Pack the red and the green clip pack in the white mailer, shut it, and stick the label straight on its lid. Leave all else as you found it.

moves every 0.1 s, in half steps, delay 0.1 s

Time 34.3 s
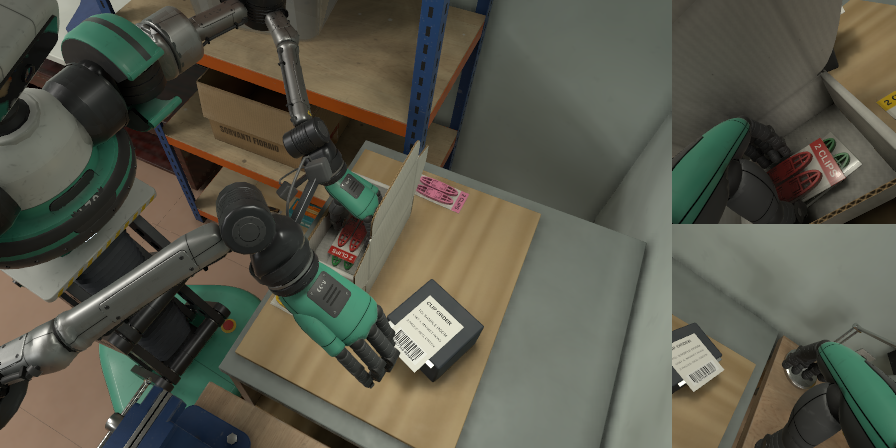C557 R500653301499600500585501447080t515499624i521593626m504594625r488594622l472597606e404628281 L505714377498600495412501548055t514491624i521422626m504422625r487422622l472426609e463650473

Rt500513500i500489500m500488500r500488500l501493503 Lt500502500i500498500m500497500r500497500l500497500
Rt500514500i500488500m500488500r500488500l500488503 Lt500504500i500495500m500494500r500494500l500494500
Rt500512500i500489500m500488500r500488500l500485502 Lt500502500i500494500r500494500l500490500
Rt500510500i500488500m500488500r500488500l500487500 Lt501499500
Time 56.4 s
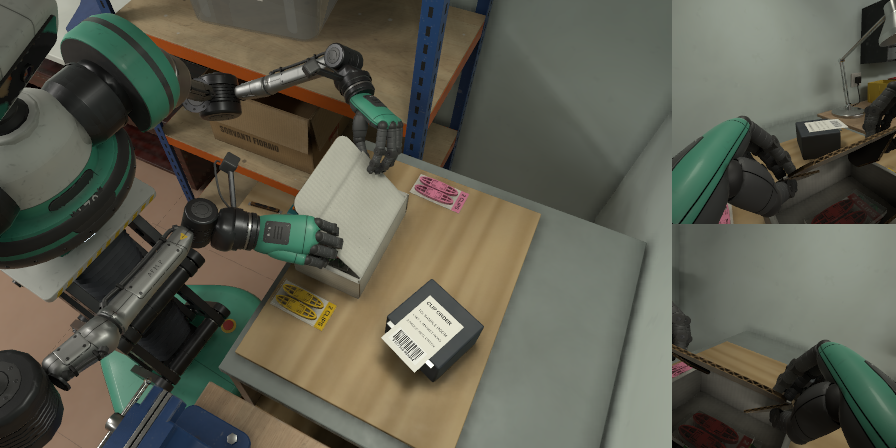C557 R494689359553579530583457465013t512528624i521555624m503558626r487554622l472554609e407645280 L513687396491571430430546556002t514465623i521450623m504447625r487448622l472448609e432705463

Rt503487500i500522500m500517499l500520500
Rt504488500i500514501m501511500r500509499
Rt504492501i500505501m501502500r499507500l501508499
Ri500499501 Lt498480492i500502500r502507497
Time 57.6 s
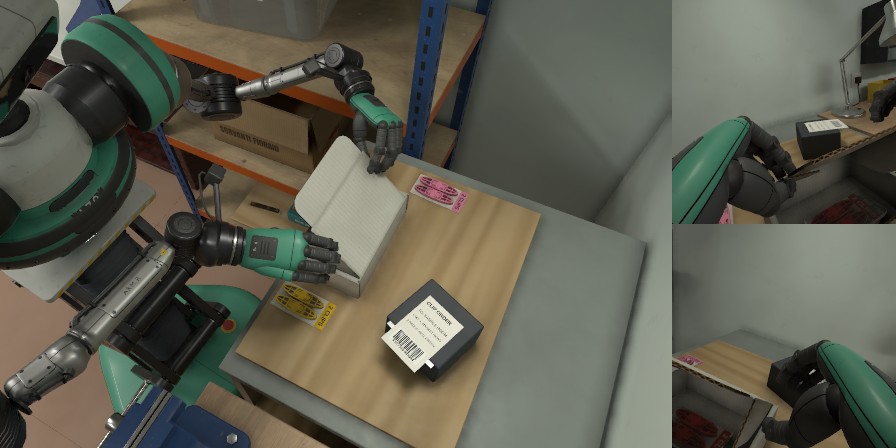C557 R489682348551580531584460464040t516518624i521572625m504573625r488573622l472575609e398639272 L513687396491571430430545555002t513465623i521449623m504447625r488448622l472448609e432705464

R524422520508502521500e514440527
R536440560509504527500e545450555 Lt500478492i500503499m501511496r501507496l500502500
R547456589510504529500e564462583 Le500498500
R546478606510504529500e571480597
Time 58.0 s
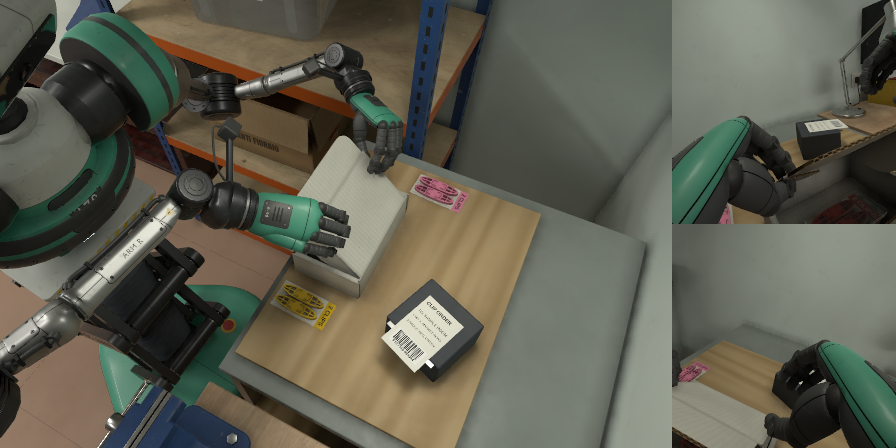C557 R497668362534587536590482460036t515521624i521572625m504573625r488573622l472575609e406628283 L513687396491571430430545556001t513465623i521450623m505448625r488448622l472450609e432705463

R540494612512504528500e568498604 L499508498
R532506607511504522500e556506599
R524514598508502516500e543506593
R511524573503502510500
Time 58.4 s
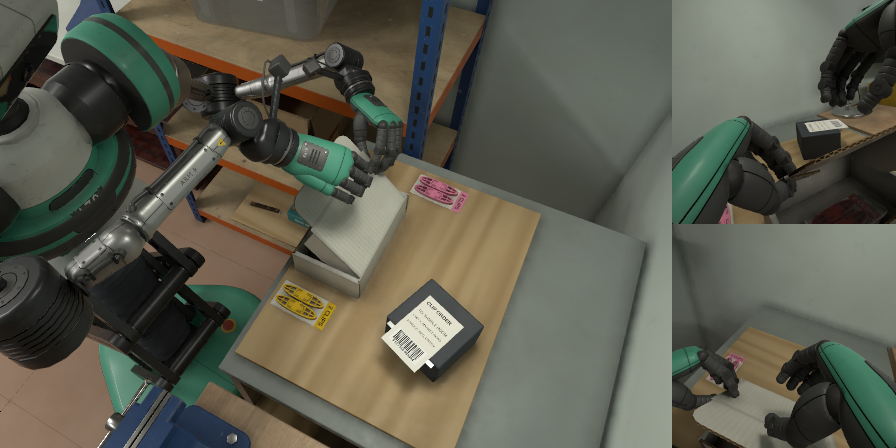C557 R502670383522588541590498457036t515521624i521572625m504573625r488573622l472575609e418628305 L513687396491571430430545556001t513465624i521450624m506447625r488448621l472450609e432705463

R502528546502502503500
R495530522
R491526508
R487526506498498497500
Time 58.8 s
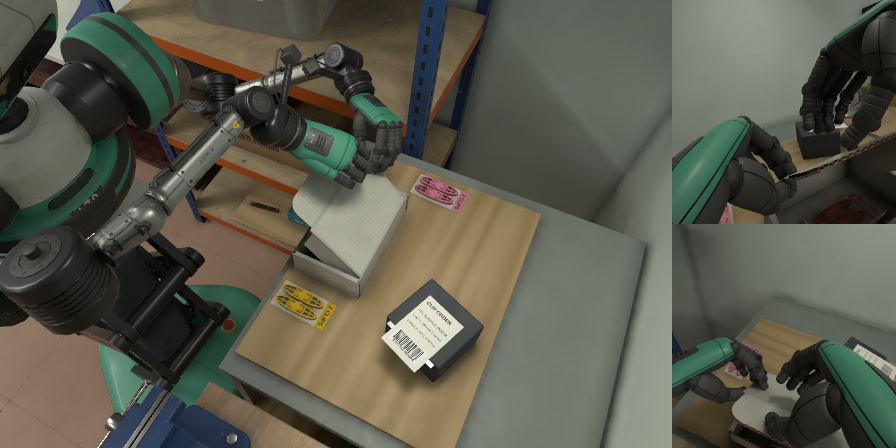C557 R501676390521588542590499457034t516523624i521572625m504573625r488573622l472575609e421631310 L513688396491571430430545556002t512466624i521450623m506448625r488448621l472450609e431705463

R485524507497498495500t499498501e502520492 Li500501500m499511495r501506497
R487522506494500487500t498497501e504528491
R487522506489500478500t497495501e505528497
R490524503485500472500t496493501e505536497 L503500498t504476491i499506497m501511494r501505497
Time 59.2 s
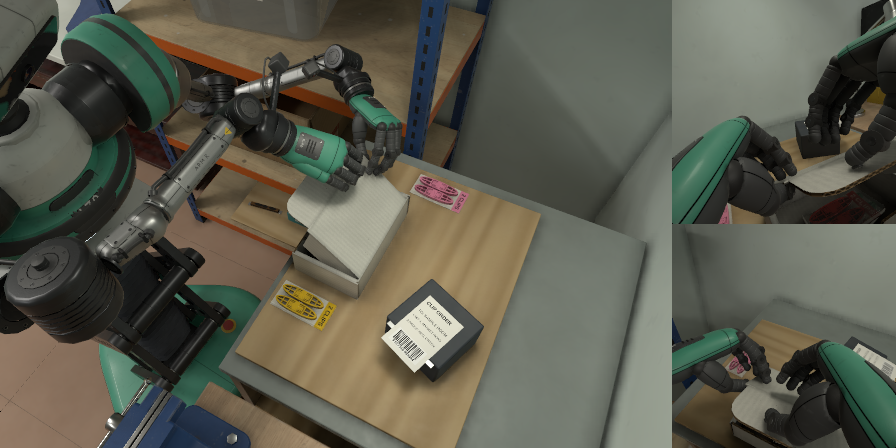C557 R499679391529588538590489457032t518525624i521572625m504573625r488573622l472575609e421635309 L513688396491571430430546556003t509467624i521451623m503447626r487448621l472450609e431706463

R493524504484500465500e506546499
R500528500486500469500t494493501e506552499
R509530495489500478500t494493500e503552498 Lt506476491i500503498
R519530489496500493500t494495500e501552497
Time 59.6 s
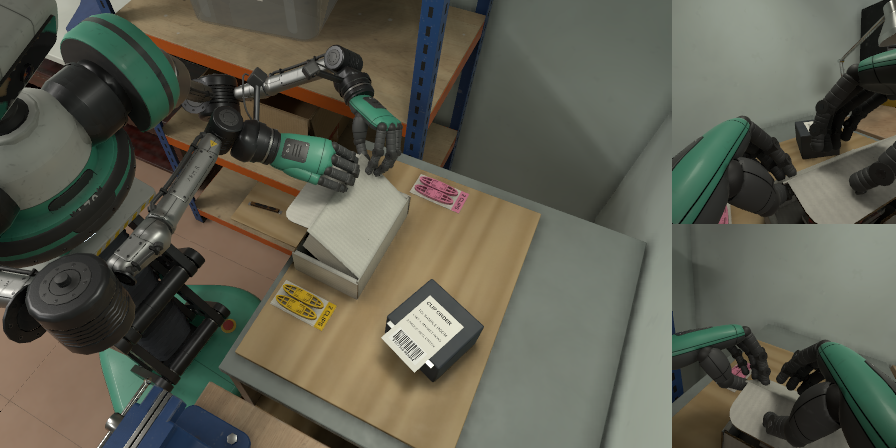C557 R500683391547583530585467460038t517520625i521572625m504573625r488573622l472575609e422645308 L513688395491571430430546555002t510467624i520452622m503447626r488448621l472450609e431706463

R522528486501500506500t494496500e499548494
R519524486505500511500t494498500
R514516489505500511500t494500499 Lt507476491r501504498
R509508492t494502499
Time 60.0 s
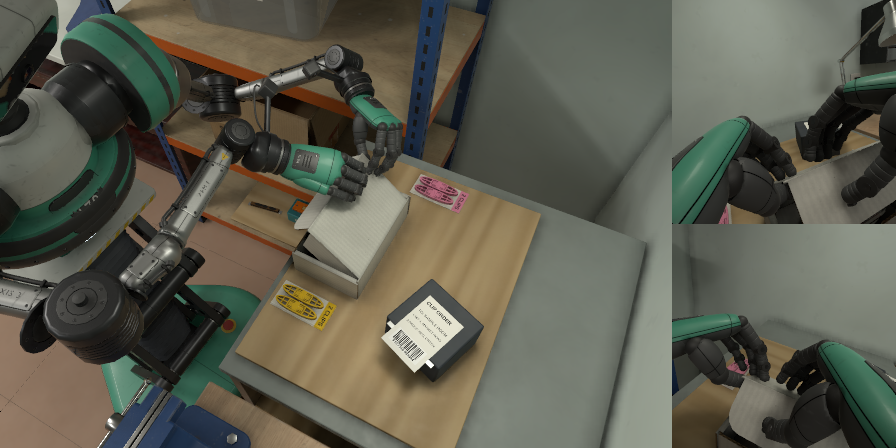C557 R502687389541585533587474459041t516516625i521572625m504573625r488573622l472575609e422652308 L513688395491571430430546555002t510466624i521452622m503447626r488448621l472450609e431706463

Rt494503499
Rt494504499 Lt507476491m502513493
Rt494505499
Rt495506499
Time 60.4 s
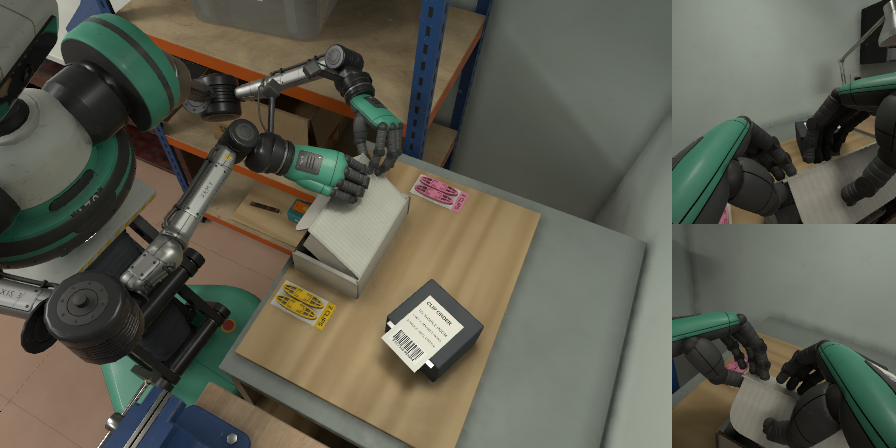C557 R503687389540585533588475459041t514517624i521572625m504573625r488573622l472575609e422652308 L513688395490571430430546556002t510466624i521452622m501446626r488448621l472450609e432706463

R502506496498502497500t498504500i500499500m500499500r500499500l500498500 Lt508476491m504513493r500503498
R501508497495504491500t501509499i500496499m500498499r500494500l500494500
R497514499490504483500r500499500e500520507
R496518500485504472500r500499500e498538508 L497502499501500502500i499505498r500502499
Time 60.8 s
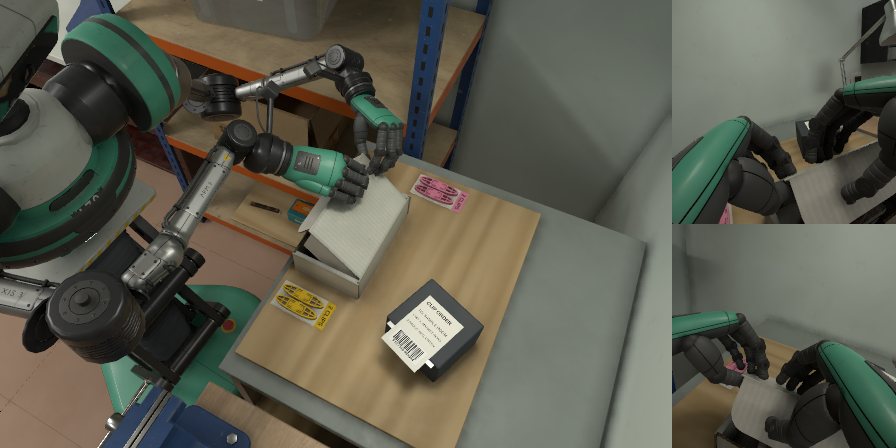C557 R502688389548583528584465458034t514521624i521569624m504571625r488572622l472569609e422653309 L513688396490571430430545556001t512465624i521451622m507447625r488448620l472450609e431705463

R494524501481504460500t501506499r500498499e497552511 L497502499500500500500
R492528502476502454500m500499500e494562513 L496504500499500498500
R492530502477502455500t500502500r500499500e489568513 L494506501497500495500
R492532502479500459500t499500500e487568513 L492508502495500491500
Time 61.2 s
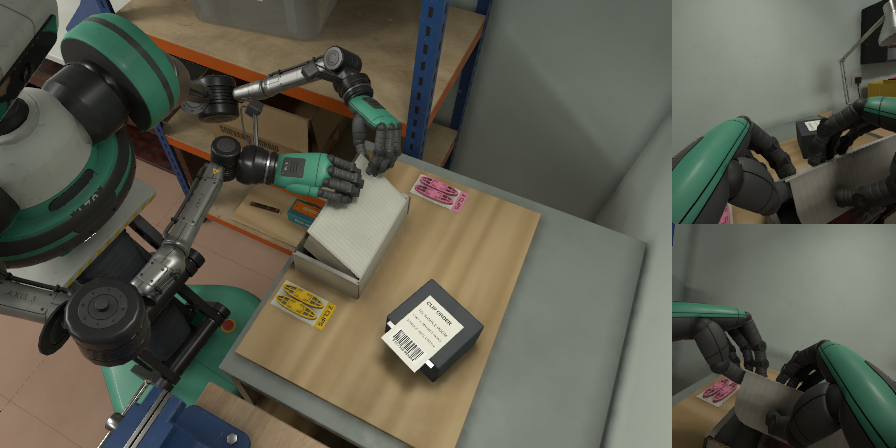C557 R501692390573567515567434466032t516524624i521570625m504572625r488572622l473570609e421665311 L513689396494570429432549554001t512466624i520452622m507447625r487448620l472450609e429707462

R490534503485500467500t498498500i500500501e486562511 L489514505493502488500m498513493r501501499
R492534502488500477500m500499500e486552511 L489516505491502485500
R494532501492500484500t498498500i499500500l500499500e487540510 L489518505491500485500
R494528501t498498500m500500501e488532507 L488518503491500485500t507476491i500504498m496514492r500501500
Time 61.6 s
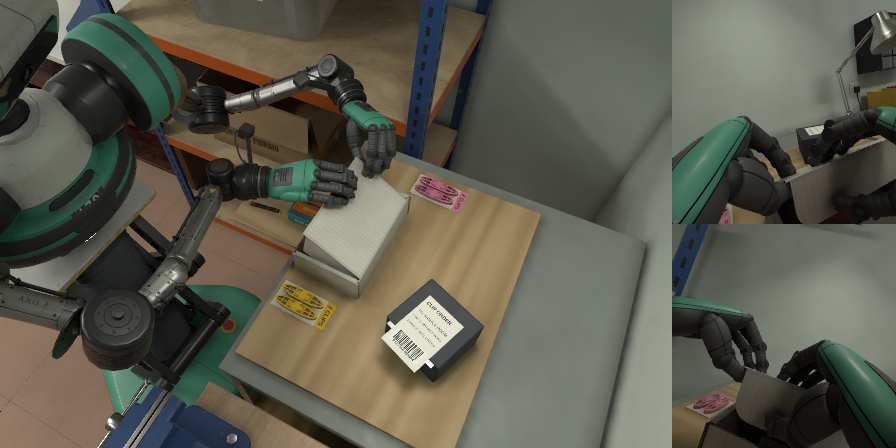C557 R500697391583555510555422472036t516521624i521571625m504572625r488572622l473570609e419676313 L511693397502564423439562550001t512466624i520452622m509448625r488447620l472450609e422712458

R496524500501500502500e489528505 L488518503493502485500
R497520499504500507500t498502500i500498499m500498499l500499500e489524502 L490518503494502487500
R499516498504502507500t498507499i500496499m500496498e488522500 L494514501496500493500
R501512497504502507500t498509499m500496499e488520500 L496510500499500498500
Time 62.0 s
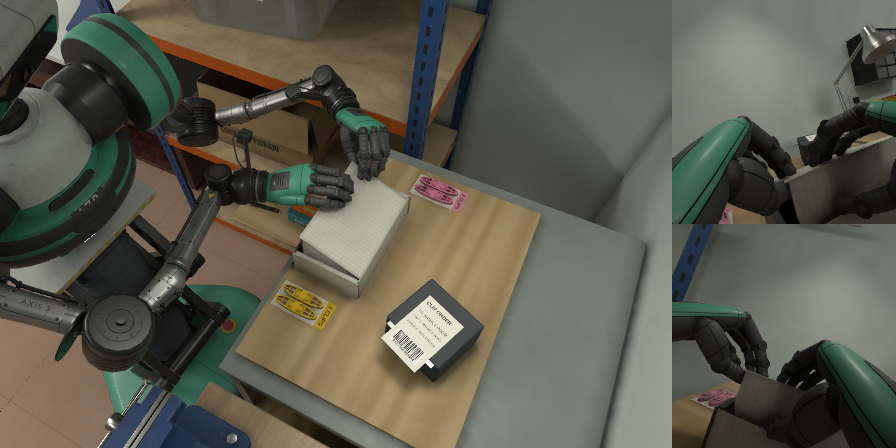C557 R499699392581558511558424470035t515521624i521570625m504572625r488573622l473571609e417680314 L509695398508559420445570546002t511466624i520451622m506446626r488446620l472450609e417715453

Rt498509499i500496500m500496499e492514498 Lt510476491m499515492
R502508496501500502500t498507499r500497499
Rt498506499r500498500l499499500 L499504498
Rt498503500i500499500m500497500r500499500 Li500504499m496516491
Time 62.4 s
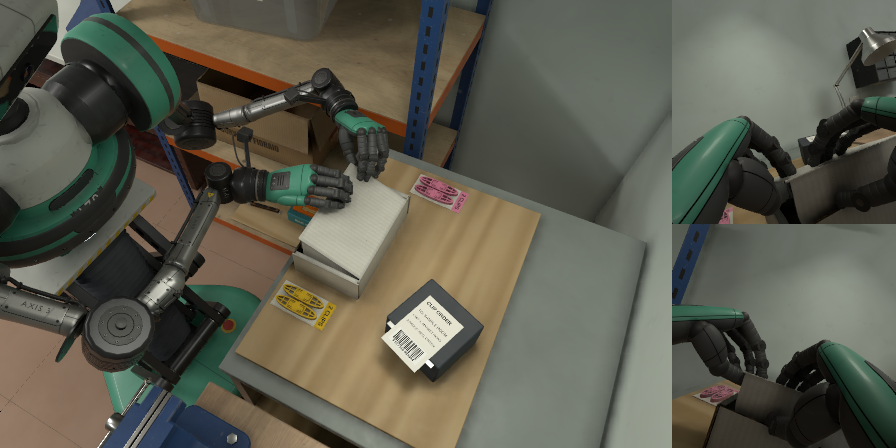C557 R498700392580559511559425469032t514523624i521568625m504572625r488573622l473571609e416682314 L509696398508559420446570546001t513466624i520452622m509447625r488446620l472450609e416715452

R502506496501500502500t499502500m500498500 Lt507482494i500503499m496515492r500501499
R502504496502504511500t500501500m500499500l501500500e494514506 Lt502494499i500501500m498504498r500501500
R503500498505510523500t500499500i500501500m500501500r500501500e489528516 L503502501t501500500i500499500m502500500r500499500l500499500
R503496498506516534500t500499500m500501500l500502500e491526531 L505502504504500502500t502501500i500498500m503499500r500498500l500498500
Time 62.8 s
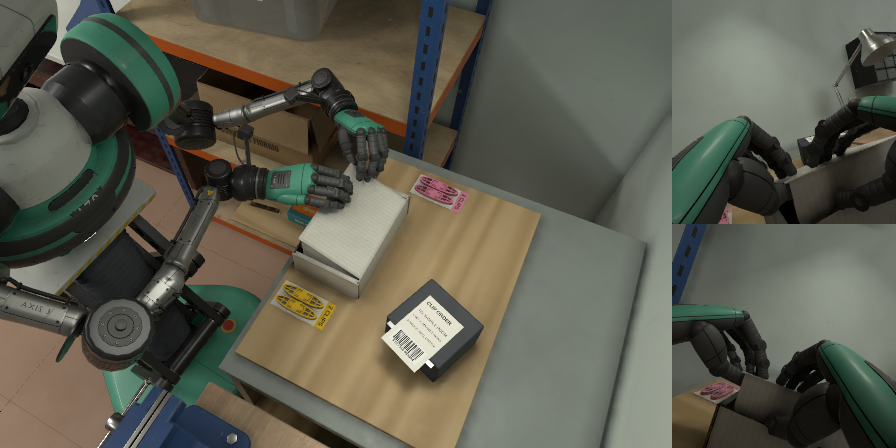C557 R498699392576565510564431466034t515521624i521569625m504572625r488574622l473571609e415685316 L509696398508559420446570546004t511468624i521451623m507446626r488446621l472450609e417715452

R503492498506518541500t500499500i500502500m500502500r500502500 L506500510t501501500i500498500m503498500r500497500l500497500
R503492498505514535500 L515496524t501500499i500498499m502498499r500497500l500497500
R500496500505508523500l500501500 L522490536t502503500i500492501m501492500r500493501l500494500
R498502501504504514500m500499499 L524482539505502501500t503506500i500486502m499491500r500490501l500487500
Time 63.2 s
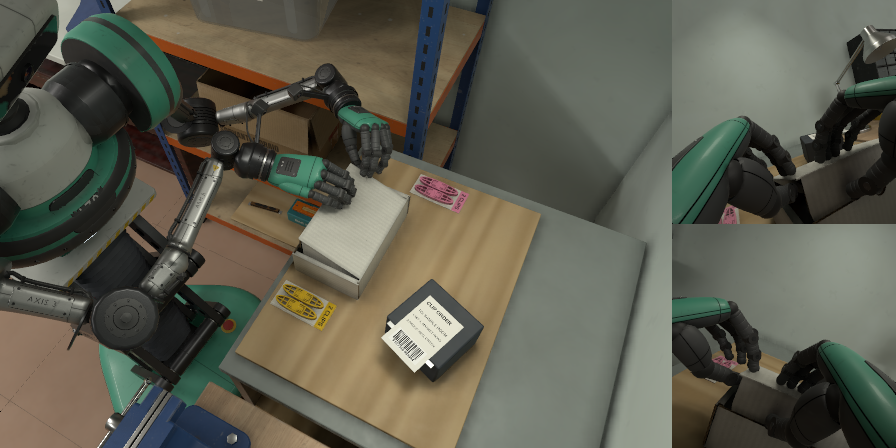C557 R498699392558581506575450457038t515521624i521571625m504576626r488577622l473573609e415685323 L513695404507560420445569547014t513471624i521446623m510440626r488440621l472444609e420714454

R496508500506502510500e504492500 L523474533514504501500t502504500i500486503m497491500r500491501l500488500
R496512500507500512500r500498499e509482492 L520474521526508501500m496495499
R497516502508500514500e509480492 L516478507539514502500i500495501l500494500
R497518502509500515500m500497500e507486496 L511482495549516503500t501500500m497499500
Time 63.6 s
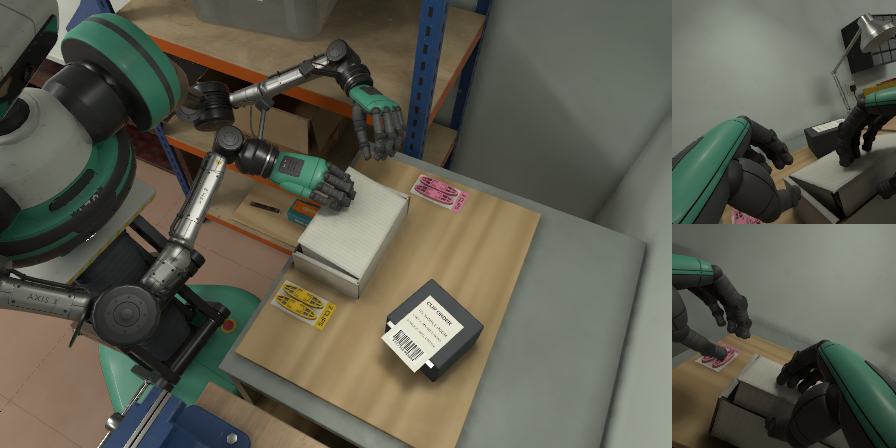C557 R497701392551585509578458454038t515521624i521571625m504575625r488577621l473573609e417682322 L516691408502574432448558563026t514474624i521434625m506433625r488433622l472433609e430706463

R497516502509500515500r500497500e505492497 L510488489553518503500
R497514499508500514500r500497500e504492495 L505492481555518502500i500499500
R499508498506500510500e504488495 L503494475555518502500
R499494498504500507500e510478494 L498498471550518502500
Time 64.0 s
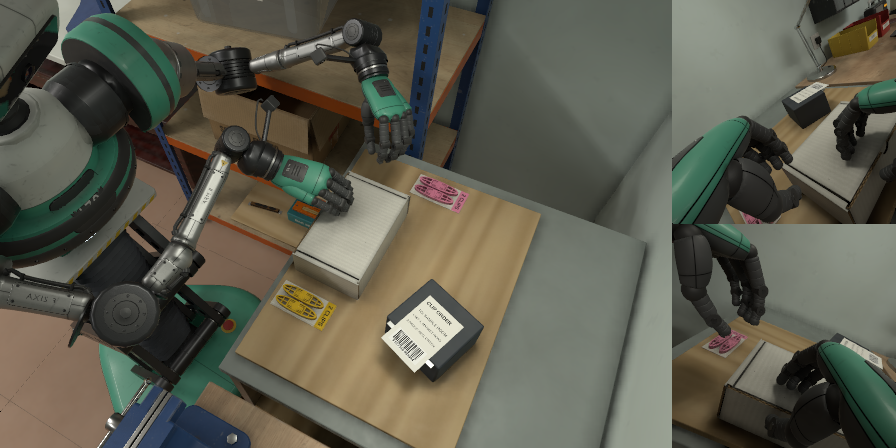C557 R497704392542589515582469452036t515521624i521571625m504573625r488576622l473573609e418680321 L517690405492596473459522589027t515474624i521433625m504432625r488433622l472431609e445689473

R496478498m500501500r500496500e514466489 L497500472545516501500
R493454488501500502500i500502500r500499500l500503500e517450478 L498500478533512501500
R489438478t500499500i500503500l500504500e517438466 L498498485522506501500
R485446476r499501500e512442467 L498500492510502501500e512472504
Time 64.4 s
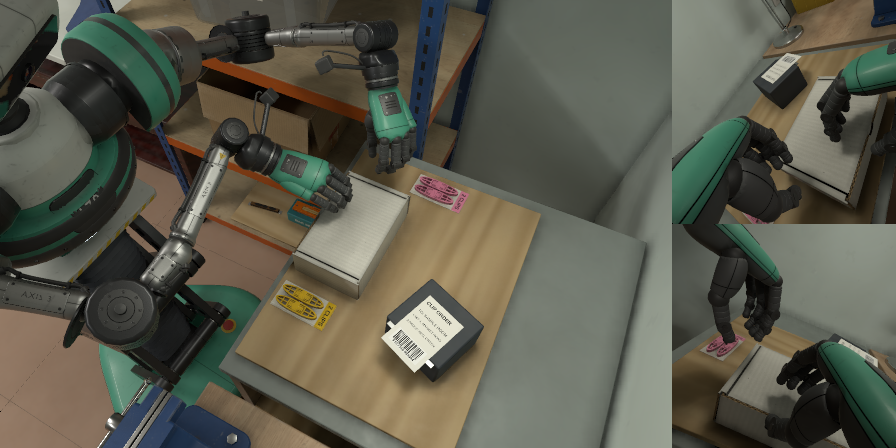C557 R495696390541590515583470452038t515520624i521573625m504574625r488574621l473576609e421670316 L516690402490599495466501594027t515474624i521433625m504432625r488433622l472431609e454673475

R486462481e507454473
R493478488e502472485
Rr500501500
hold
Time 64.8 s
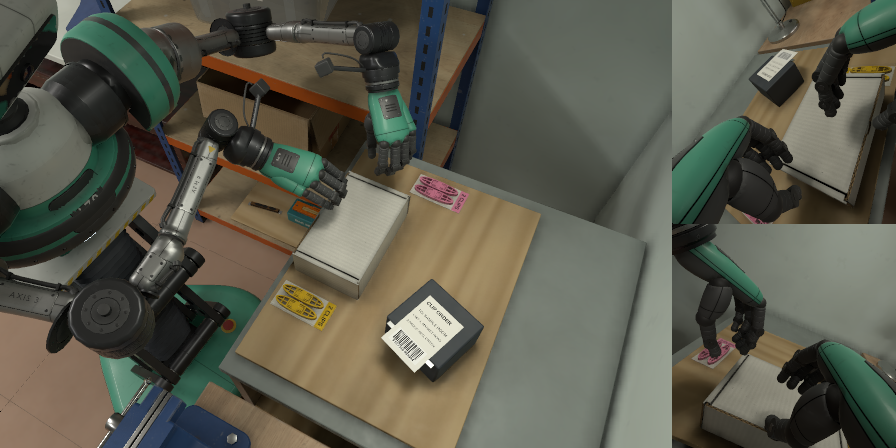C557 R493690387541590515583471452039t515520624i521574625m504574625r487574621l473577609e422663312 L516690402490599496466500594027t515474624i521433625m504432625r488433622l472431609e454672476

hold
Re503484498
Re507454493
Re509438495
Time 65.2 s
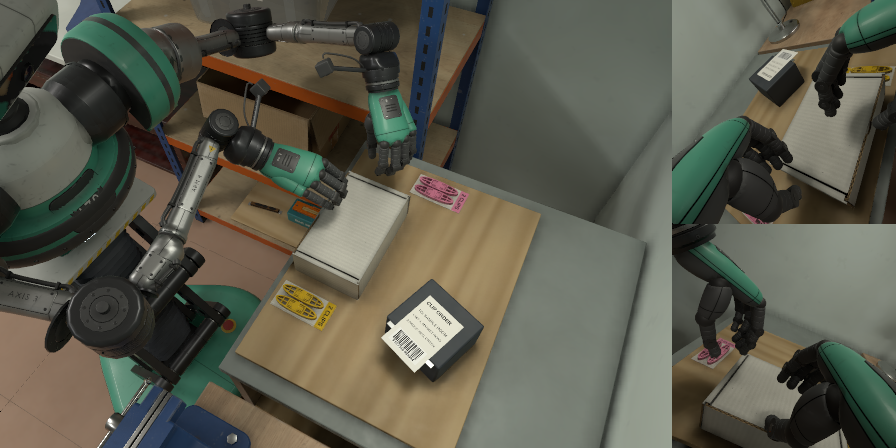C557 R493690387541590516583470452039t515520624i521574625m504574625r487575621l473577609e423659312 L516690402490599496466500594027t515474624i521433625m504432625r488433622l472431609e454672476

Re506432499
R498500501e503428505
Re500428507
Re497428511
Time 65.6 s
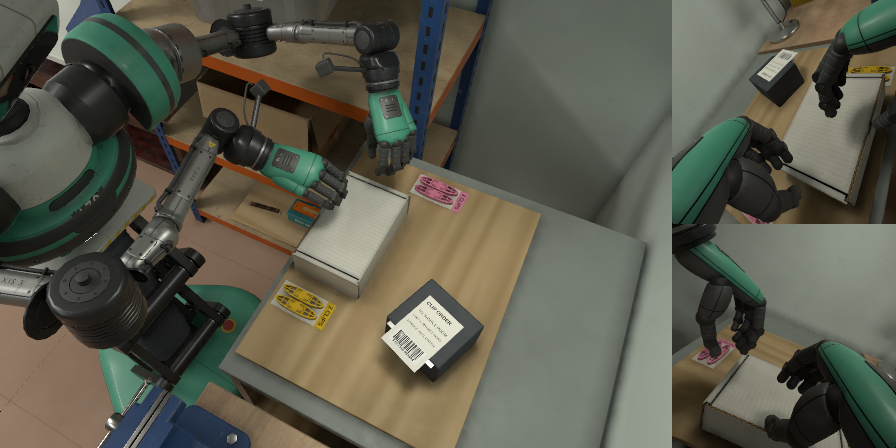C557 R493690387541590516583470452039t515520624i521574625m504574625r487575621l473577609e423644312 L516690402490599496466500594027t515474624i521433625m504432625r488433622l472431609e454672476

R499500498e497442514
Re497470507
hold
hold
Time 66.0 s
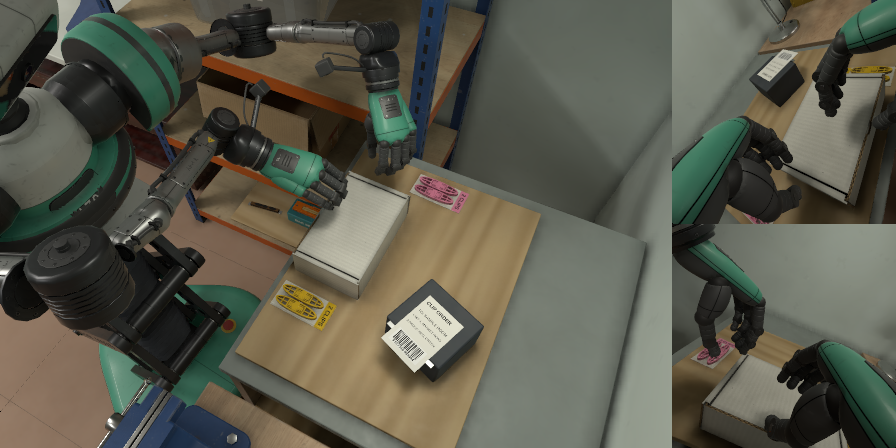C557 R493691387541590516583471452039t515520624i521574625m504574625r487575621l473577609e423636314 L516690402490599496466500594027t515474624i521433625m504432625r488433622l472431609e454672476

hold
R501498486507506503500t500502500i500499500m500498500r500498500l499499500e500518484
R501496467516514504500t500505500i500496500m500496500r500495500l499496500e497538464
R500494442529524508500m500496500e490562441
R500494420541532513500t500504500i500496500m500496500r500496500l500496500e479560424
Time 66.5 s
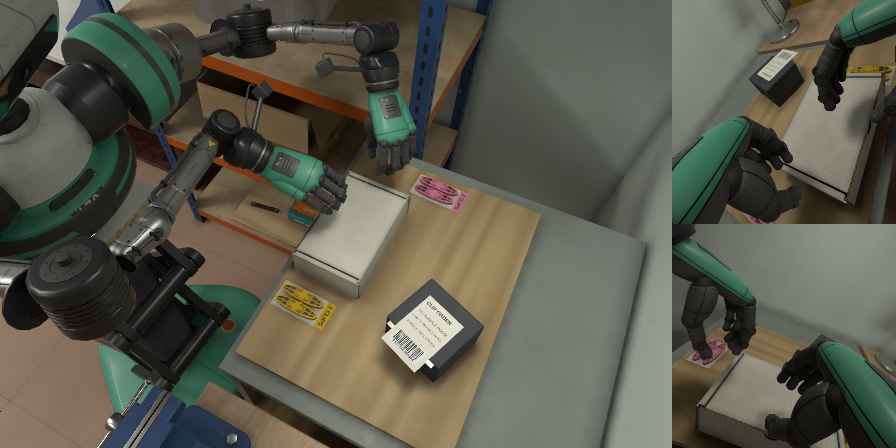C557 R493690383540589520580477444034t515523624i521571625m504571625r487572621l472575609e422644306 L516690402490599496466500594027t515474624i521433625m504432625r488433622l472431609e454672476

R501496406549538515500t501503500i500499500m500499500l500497500e470546420
R501494401552542515500t501511497i500495499m500498499e464536421
R501494401552542515500t500501500i501500500m499500500 L500498500
R502500403551542518500t500507499i500496500m500498500
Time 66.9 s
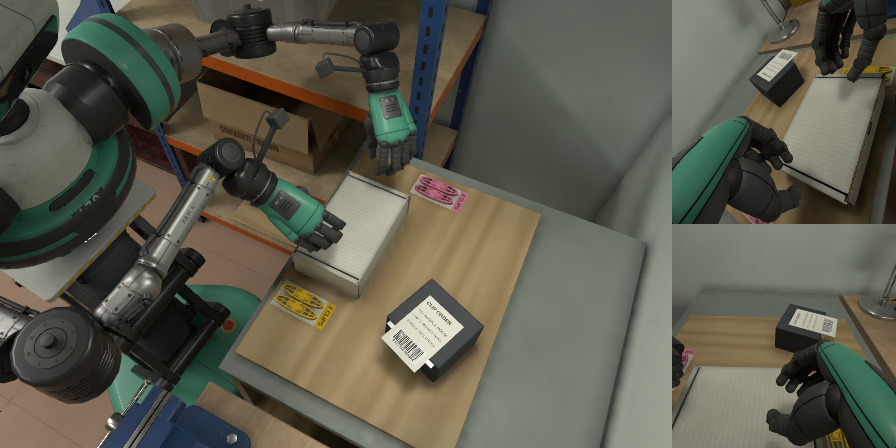C557 R494689363539583540560510421023t516530623i521567625m504568624r487569621l472571609e414653289 L516690401490599496466500594027t515474624i521433625m504432625r488433622l472431609e455672476

R507502407551542518500t500494502i500501501m500500501
R508506409552542515500
R509508410552542515500e455532457
R509510410553542517500i500501500e458528465
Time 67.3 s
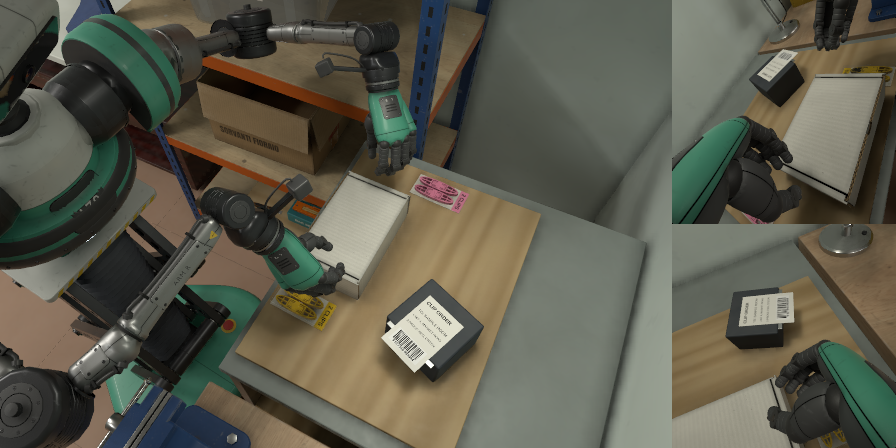C557 R495689343545568557530549418027t515526625i521568625m504568625r487569621l472571609e404662278 L516690401490599496466500594027t515474624i521433625m504432625r488433622l472431609e455672476

R508510413553542517500e458530469
R509512415550542516500
R517516417549542515500
R528524420549540515500
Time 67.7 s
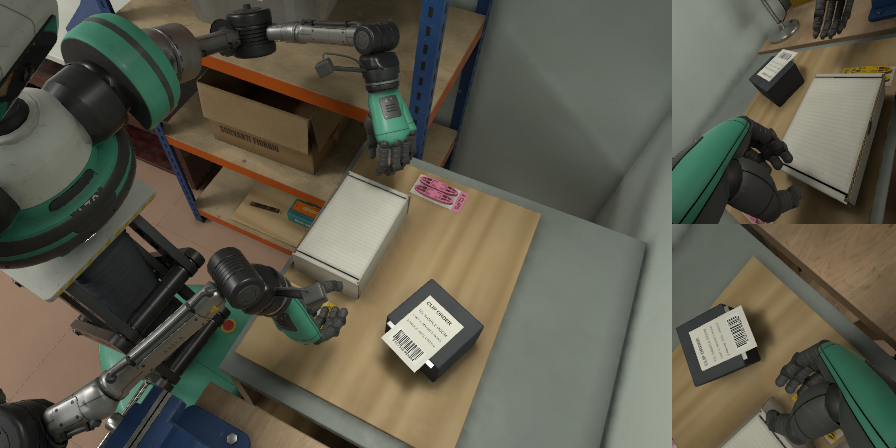C557 R498691324558551564498579439028t515525625i521568625m504568625r487569621l472571609e397668273 L516690401490599496466500594027t515474624i521433625m504432625r488433622l472431609e454672476

R544538426543534513500
R558546437538530512500
R557546456530524510500
R549538477520518506500
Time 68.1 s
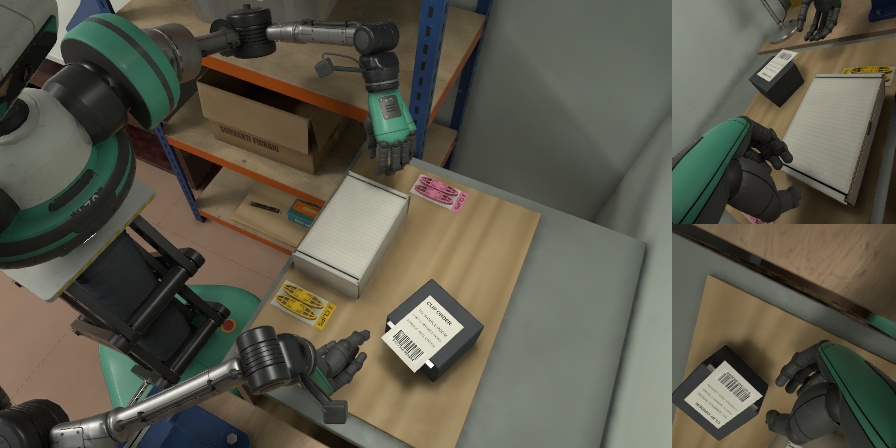C557 R510700308570536562476593473028t515525625i521568625m504568625r487569621l472571609e400673278 L516690401490599496466500594027t515474624i521433625m504432625r488433622l472431609e454672476

R532524495508510502500
R518510503502504499500
R508504505
hold
